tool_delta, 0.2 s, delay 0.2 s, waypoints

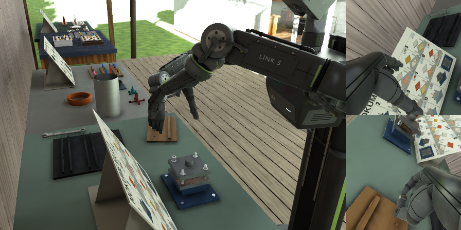R -46 574 1072, 0 100 0, -6 0 -100, 3, tips 14 27 90, 15 49 91, 5 37 57, -9 34 51, -18 34 46. L 5 306 664, 0 100 0, 98 0 -20, 81, tips 13 10 103, 18 -89 104, 3 -90 105, -11 -90 102, -24 -88 86. Base. Camera 619, 0 42 91, 100 0 0

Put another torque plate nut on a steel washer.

R525599460500500493497t500503499i500497499r501499501l500500500 L499500500500501500500 B500500500
